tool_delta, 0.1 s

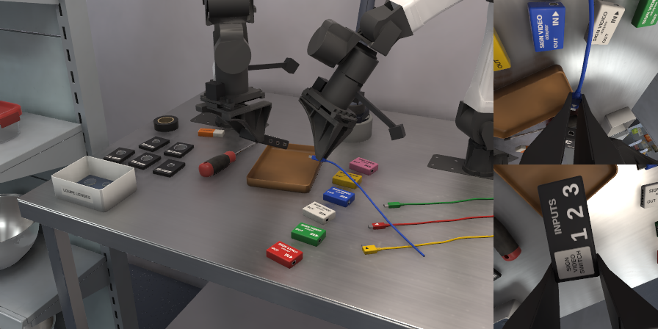R -4 420 948, 0 100 -7, 68 -5 -73, 43. L 126 458 924, -53 85 -6, -61 -43 -67, 10. Camera 548, -2 46 89, 100 3 0

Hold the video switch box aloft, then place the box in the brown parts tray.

R507498498501495494496 L484494501495501503495
